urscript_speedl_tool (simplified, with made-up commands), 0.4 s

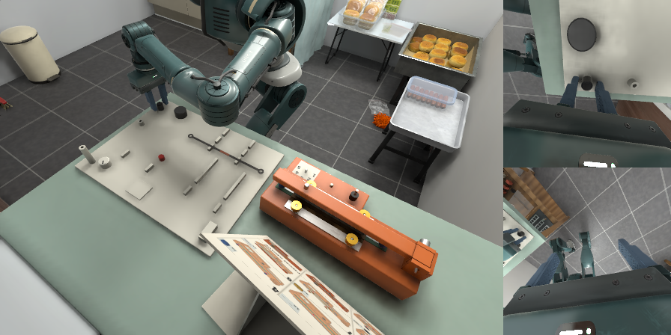R -424 293 935, 0 100 0, -55 0 83, 110. L -278 531 668, 0 100 0, -65 0 -76, 32. Base. Camera 561, 2 79 62, 100 -2 0

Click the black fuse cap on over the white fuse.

right: speedl(in_tool([0.000, 0.000, 0.000, 0.00, 0.00, 0.00]), a=5)
right: rq_move(0)
left: speedl(in_tool([0.000, 0.000, 0.007, 0.00, 0.00, 0.00]), a=5)
left: rq_move(181)
set_base([0.000, 0.000, 0.000])
